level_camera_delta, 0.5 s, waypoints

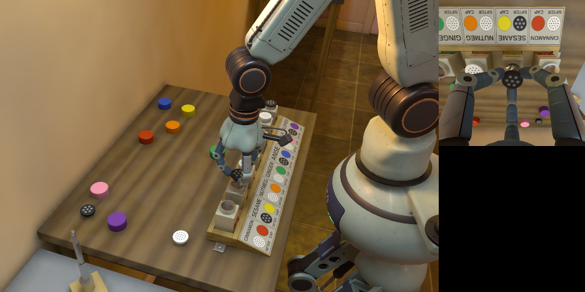R 66 601 680, 0 100 0, -74 0 -67, 28, tips 0 -21 146, 19 11 146, -20 11 146. Base. Camera 1570, 2 61 79, 100 -4 0

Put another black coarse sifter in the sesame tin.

R499526500501500500485t500515493i481489489m519489489 B500500500
